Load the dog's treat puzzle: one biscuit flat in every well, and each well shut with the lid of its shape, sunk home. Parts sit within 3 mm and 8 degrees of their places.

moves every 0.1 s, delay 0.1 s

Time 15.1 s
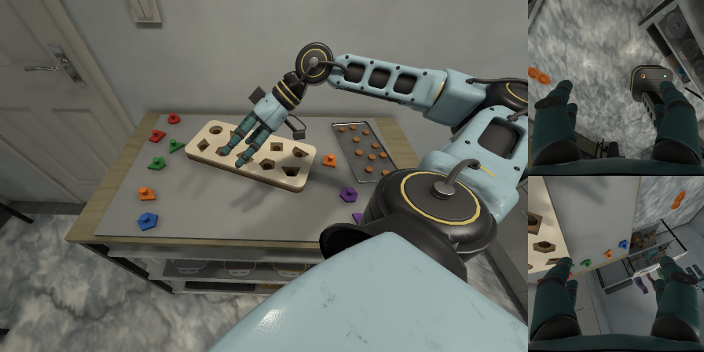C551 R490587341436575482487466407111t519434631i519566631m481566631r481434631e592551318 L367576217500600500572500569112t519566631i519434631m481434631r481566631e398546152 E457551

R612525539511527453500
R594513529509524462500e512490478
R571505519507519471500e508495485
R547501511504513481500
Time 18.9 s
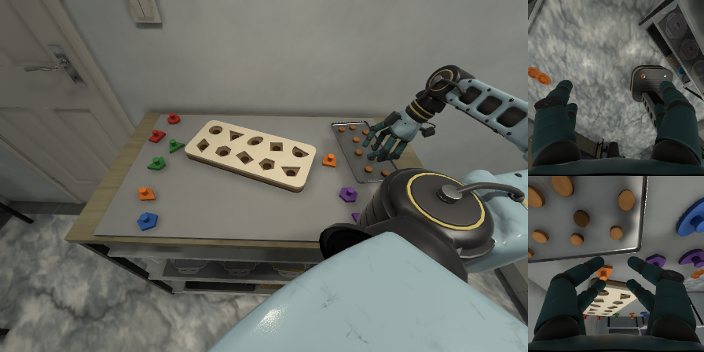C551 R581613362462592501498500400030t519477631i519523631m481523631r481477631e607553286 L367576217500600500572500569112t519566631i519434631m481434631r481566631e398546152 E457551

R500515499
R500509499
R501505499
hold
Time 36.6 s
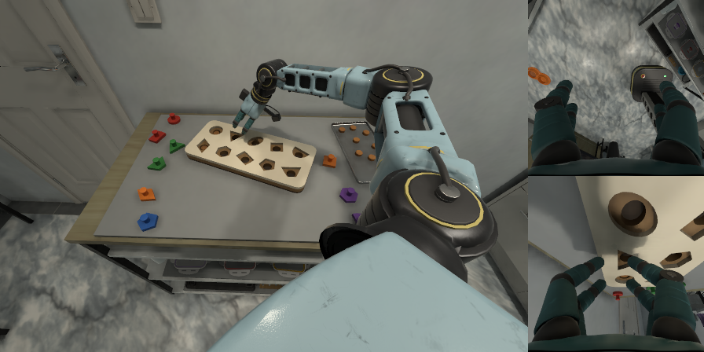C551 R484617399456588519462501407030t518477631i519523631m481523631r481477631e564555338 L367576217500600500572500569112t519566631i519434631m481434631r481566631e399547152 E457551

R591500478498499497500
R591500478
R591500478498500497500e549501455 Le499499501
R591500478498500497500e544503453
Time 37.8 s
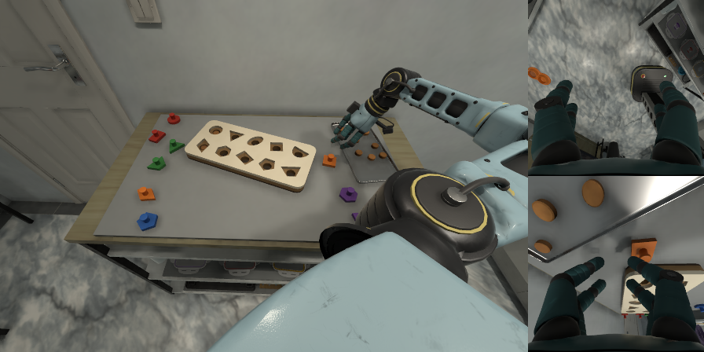C551 R565617382463592515463500407030t518477631i519523631m481523631r481477631e603555299 L366576217500600500572500569112t519566631i519434631m481434631r481566631e398546152 E457551

R562505485499500498500
R540505490
R522503494
hold
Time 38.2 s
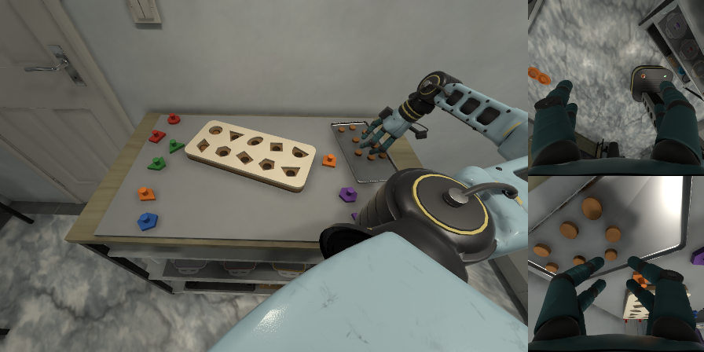C551 R586618377464592514463500407030t518477631i519523631m481523631r481477631e605556293 L366576217500600500572500569112t519566631i519434631m481434631r481566631e398546152 E457551

hold
hold
hold
R500510501
R499520502
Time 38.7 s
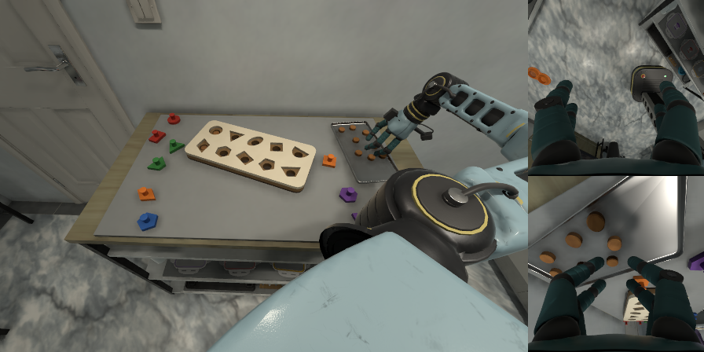C551 R588618376465593514463500407030t518477631i519523631m481523631r481477631e605556293 L366576217500600500572500569112t519566631i519434631m481434631r481566631e398546152 E457551

R499527502
R499527501
R500520500
R500512499t500505500i500495500m500495500r500505500
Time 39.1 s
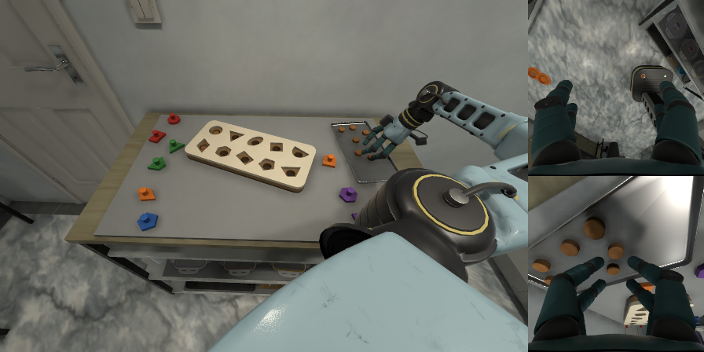C551 R588625377465593514463500407030t518477631i519523631m481523631r481477631e604557295 L366576217500600500572500569112t519566631i519434631m481434631r481566631e398546152 E457551

hold
Rt500505500i500494500m500494500r500505500
Rt500501499i500498499m500498499r500502499
Rt500504499i500493498m500494498r500506498
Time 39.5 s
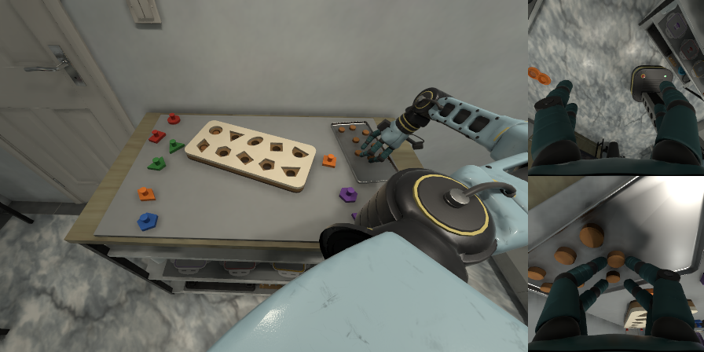C551 R588628377465593514463500407022t518481631i519519631m481519631r481481631e604557296 L366576217500600500572500569112t519566631i519434631m481434631r481566631e398546152 E457551

Rr500506498
R500498499t500504499i500494498r500504499
R498488499i500496499m500499500
R493476499500499500500e502497495
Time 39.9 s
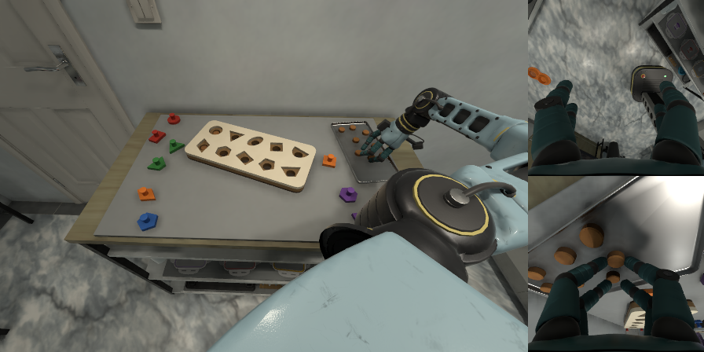C551 R588628377465593514463500407020t518482631i519518631m481513630r481487630e604557295 L366576217500600500572500569112t519566631i519434631m481434631r481566631e398546152 E457551

R476465500e502494495
R456462500500498500500t500503499e501493498
R435470500500497500500e498495506
R422482500500496500500
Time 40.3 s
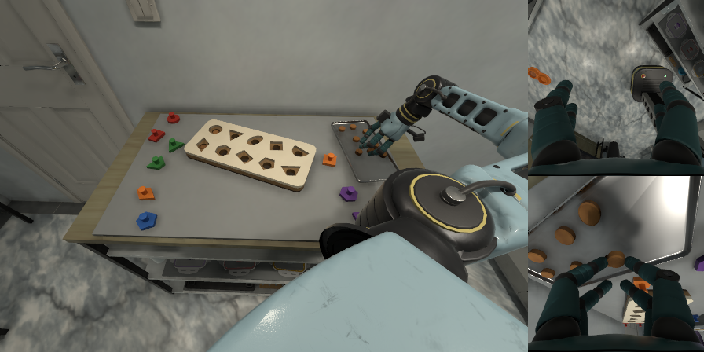C551 R582619377465593514463500407020t518482631i519519631m481514630r481487630e605555294 L366575217500600500572500569112t519566631i519434631m481434631r481566631e398546152 E457551

R414492500500496500500
R411497500500496501500i500494498m500499499r500501500
R409499500500497501500t500504499i500492498m500497499r500502500
R409499500500496501500e481500538
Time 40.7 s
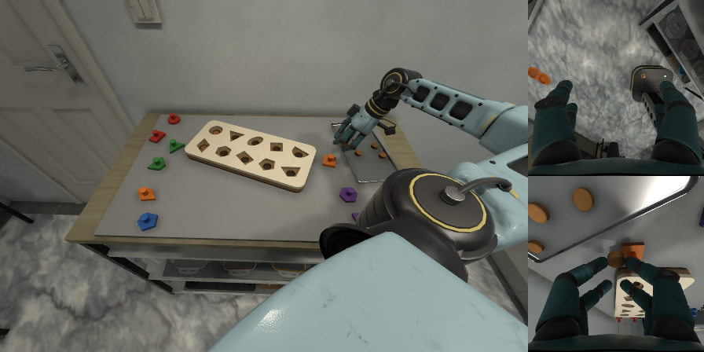C551 R558616378466593513467501406020t518482631i519519631m481514630r481487630e603554299 L367576217500600500572500569112t519566631i519434631m481434631r481566631e398546152 E457551

R409499499
R409499499500496501500i500493498
R409499499500496501500
R409499500500496501500
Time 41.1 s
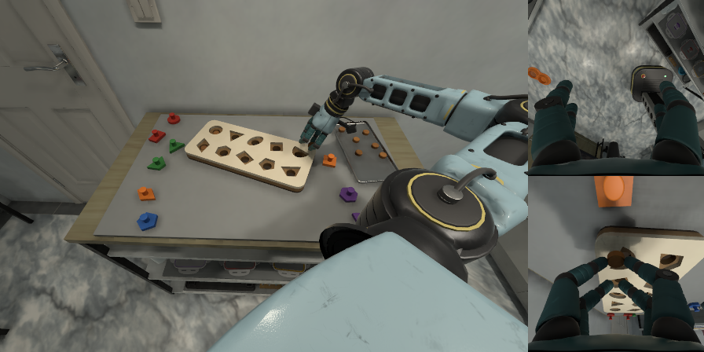C551 R527615378465593511471500404019t518482631i519518631m481511629r481489629e594553315 L367576217500600500572500569112t519566631i519434631m481434631r481566631e398546152 E457551

R409499500500496501500
R409499500
R410500500501497501500
R410500500501497501500e436500541
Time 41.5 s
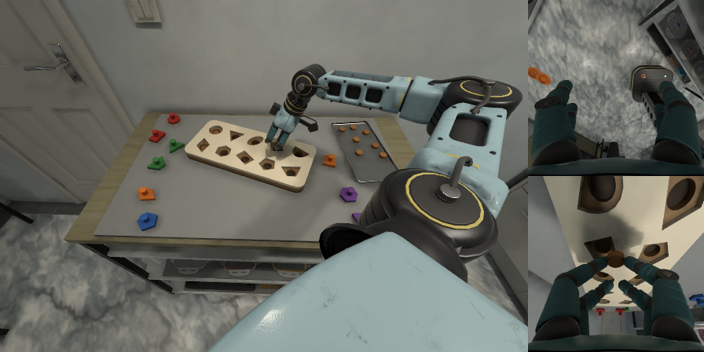C551 R500615378464593509474500403019t518482631i519518631m481511629r481489629e579554330 L367576217500600500572500569112t519566631i519434631m481434631r481566631e398546152 E457551

R410500500501496501500
R413500500
R425503500501497500500
R440505499
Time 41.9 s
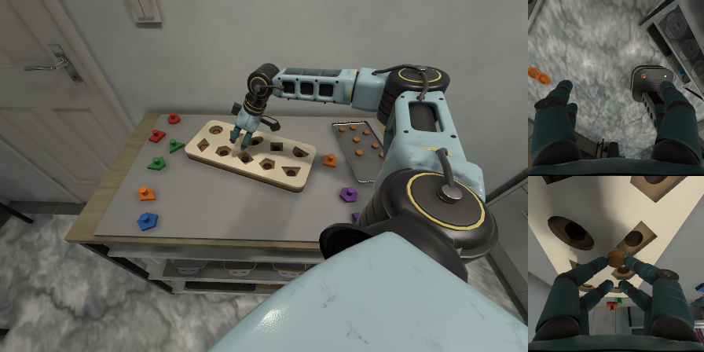C551 R473616378464593508478499402019t518482631i519518631m481511629r481489629e558554340 L367576217500600500572500569112t519566631i519434631m481434631r481566631e399546152 E457551

R462505499
R481503499501499501500
R493501500
Rt500503499i500495498m500502501r500499500
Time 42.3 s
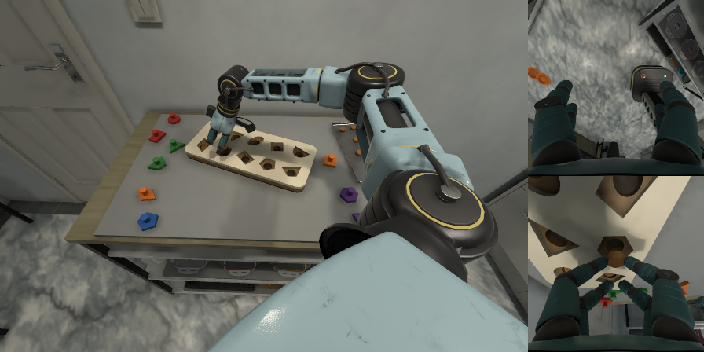C551 R461617377464593508480500402019t518482631i519518631m481511629r481489629e550555341 L367576217500600500572500569112t519566631i519434631m481434631r481566631e399546152 E457551

hold
hold
R502509500r500499500
R502517500
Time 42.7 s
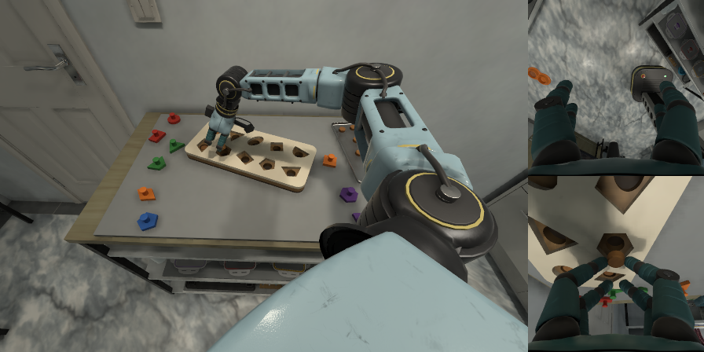C551 R460618377463593508480500402020t518482631i519518631m481512630r481488630e550555341 L367576217500600500572500569112t519566631i519434631m481434631r481566631e399546152 E457551

R503518500
R502512500i500496499
Rt500501500i500499500
R501502500t500499500i500501500m500501500r500499500
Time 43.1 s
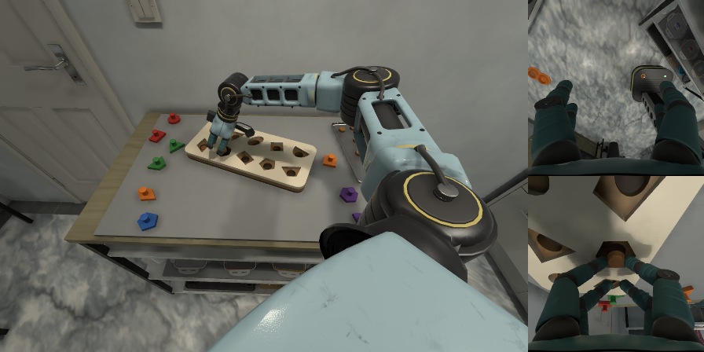C551 R461622378463593508480500402020t518482631i519518631m481513630r481487630e549557341 L367576217500600500572500569112t519566631i519434631m481434631r481566631e399546152 E457551

Rt500496500i500503500m500503500r500497500
Rt500496500i500503500m500504500r500496500
hold
Ri500503500
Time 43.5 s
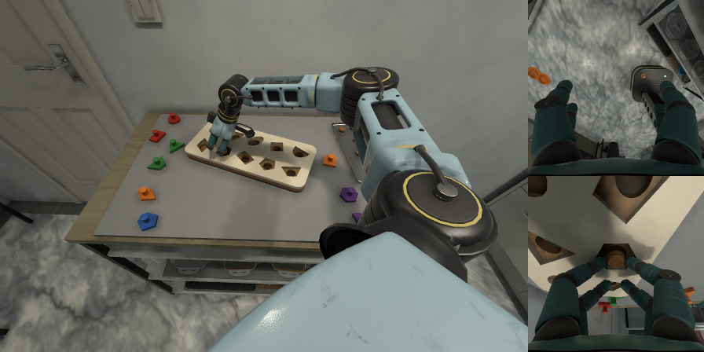C551 R461623378463593508480500402023t518480631i519520631m481515630r481485630e549557342 L367576217500600500572500569112t519566631i519434631m481434631r481566631e399546152 E457551

Rt500497500
R501499500i500504500
R501494500t500496500
R503488500t500495501i500505500m500501500r500499500
R515483500t500495501
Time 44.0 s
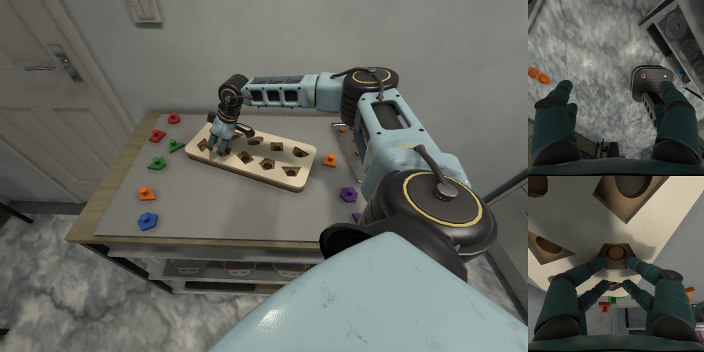C551 R461622378463593508480500402028t518478630i519522631m481517630r481483630e549556342 L367576217500600500572500569112t519566631i519434631m481434631r481566631e399546152 E457551

R531482500t500500501i500500501m500504501r500496501
R553485500m500505501r500495501
R570491501t500502500i500498500m500505501
R580495501i500499500r500497501
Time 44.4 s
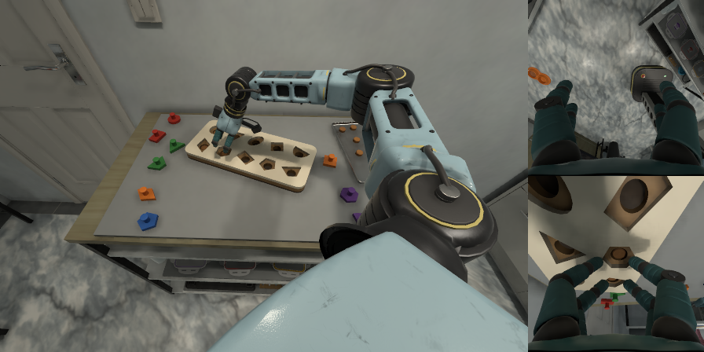C551 R470617378463593508480501402031t518476631i519524631m481520631r481480630e561555339 L367576217500600500572500569112t519566631i519434631m481434631r481566631e399546152 E457551

R585498502
R587499501
R587500501m500501500r500499500
R588500501
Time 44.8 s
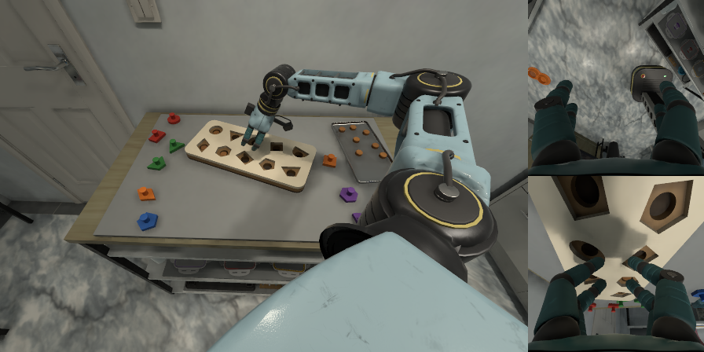C551 R495616379463592508480501402030t518477631i519523631m481522631r481478631e580554329 L367576217500600500572500569112t519566631i519434631m481434631r481566631e399546152 E457551

R588500501
R588500501e539499459 Le499499501
R588500501e534501460
R588500501
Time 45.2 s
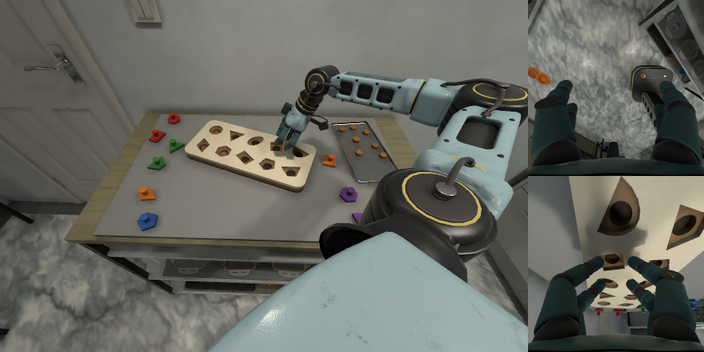C551 R518616380463593508480501402030t518477631i519523631m481523631r481477631e590553320 L367576217500600500572500569112t519566631i519434631m481434631r481566631e398546152 E457551

R588501501
R588500501
R587500501
R586500501e511503477
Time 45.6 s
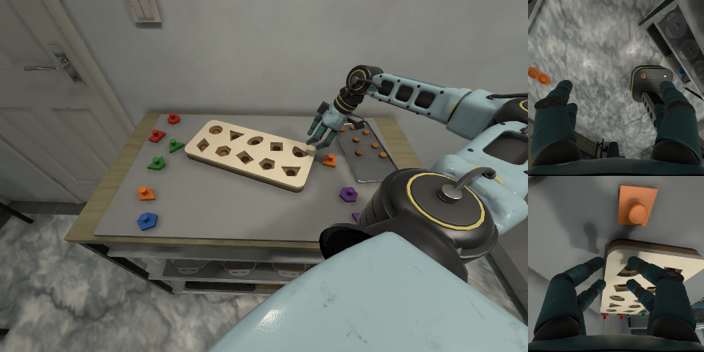C551 R544616381463593508480500402030t518477631i519523631m481523631r481477631e598553309 L367576217500600500572500569112t519566631i519434631m481434631r481566631e398546152 E457551

R583501500
R572503500
R557505500
R537505499
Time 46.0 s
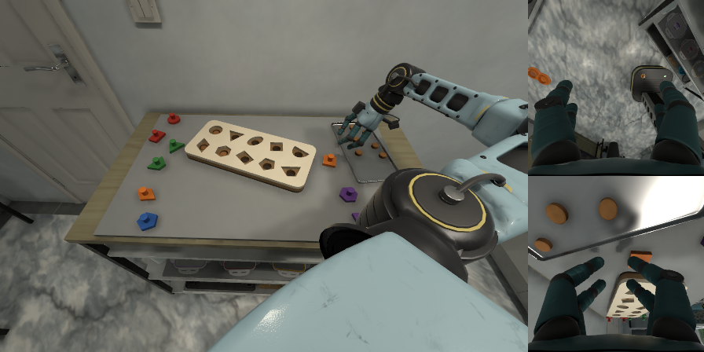C551 R569617382463593508480500402030t518477631i519523631m481523631r481477631e601554303 L366576217500600500572500569112t519566631i519434631m481434631r481566631e398546152 E457551

hold
hold
hold
hold
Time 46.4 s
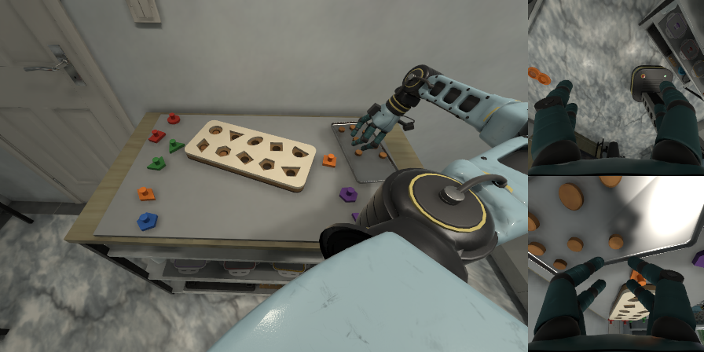C551 R578618382463593508480500402030t518477631i519523631m481523631r481477631e602554302 L366576217500600500572500569112t519566631i519434631m481434631r481566631e398546152 E457551

hold
R500510500
R500520499
R499527499
R500527499
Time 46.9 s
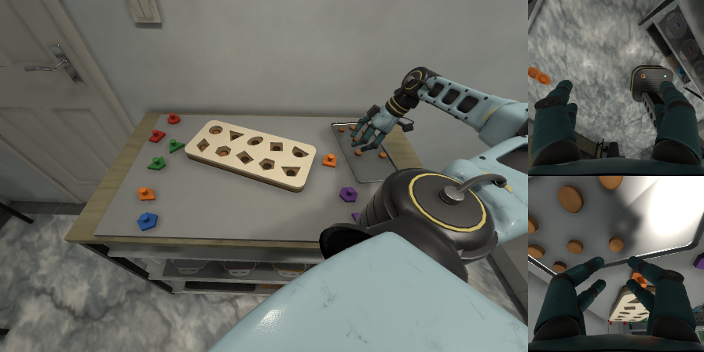C551 R578621382463593508480500402030t518477631i519523631m481523631r481477631e601555303 L367576217500600500572500569112t519566631i519434631m481434631r481566631e398546152 E457551

R501520499
R501513499t500505500i500495500m500495500r500505500
hold
R500502499t500505500i500495500
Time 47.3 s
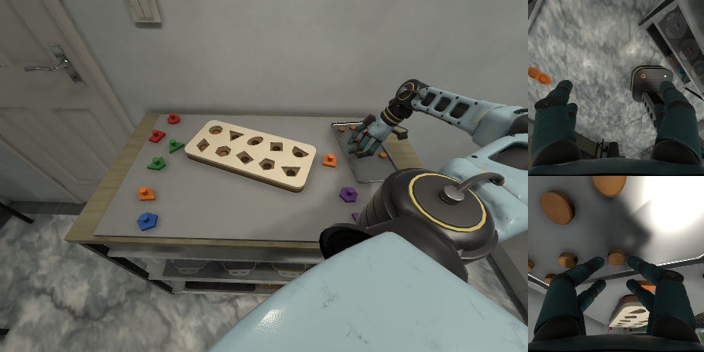C551 R578628382463593507480500402026t518479631i519521631m481521631r481479631e601555304 L366576217500600500572500569112t519566631i519434631m481434631r481566631e398546152 E457551

Rt500504500i500495500m500495500r500505500
Rt500503499i500495499m500496499r500504499
Rt500504498i500493497m500495498r500505498
R500498500
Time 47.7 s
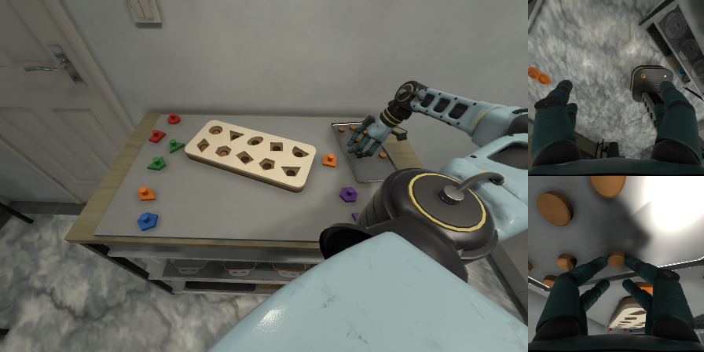C551 R578628382464593508480500402021t518482631i519519632m481517631r481483631e601555304 L367576217500600500572500569112t519566631i519434631m481434631r481566631e398546152 E457551

R499488500t500505499i500493498m500496499r500504499
R494476500t500504499i500494499m500498500r500502500e502500497
R478465502e501500499
R458462505t500504499
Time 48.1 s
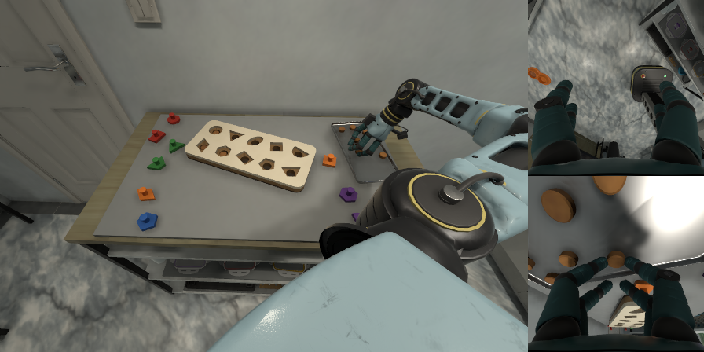C551 R577626382464593508480500402020t518483631i519519631m481512629r481488629e601555304 L366576217500600500572500569112t519566631i519434631m481434631r481566631e398546152 E457551

R438470509i500493498
R425482511
R417492512
R414497513
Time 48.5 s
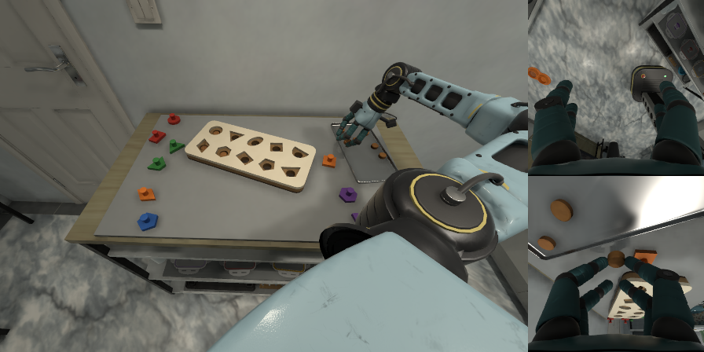C551 R562617384464593508480500402020t518483631i519519631m481512629r481488630e600554306 L367576217500600500572500569112t519566631i519434631m481434631r481566631e398546152 E457551

R413498512
R412499512
R412499512
R412499512
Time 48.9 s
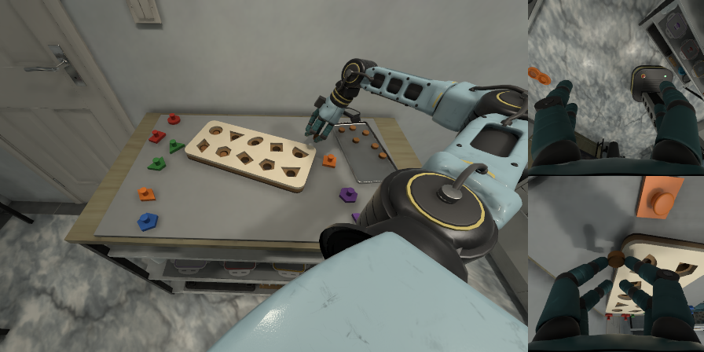C551 R533616389464593507480500402020t518483631i519519631m481512629r481488630e589553321 L367576217500600500572500569112t519566631i519434631m481434631r481566631e398546152 E457551

R412499513i500492498m500499500r500501500
R412499513t500505499
R412499513
R412499512
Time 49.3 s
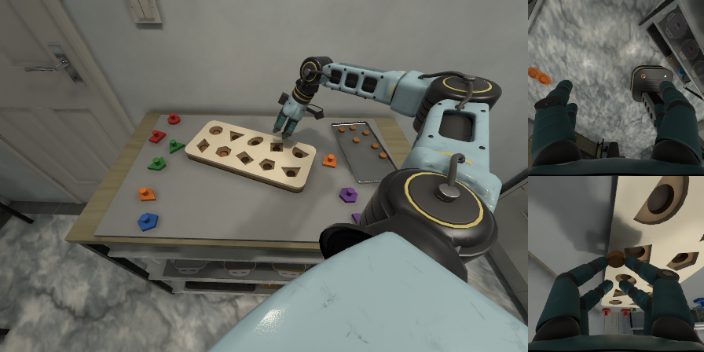C551 R510616392464593507480500402020t518483631i519518631m481512629r481488630e579554330 L367576217500600500572500569112t519566631i519434631m481434631r481566631e399546152 E457551

R413500512e430501530
R416501512e427500524
R428503511
R443504508
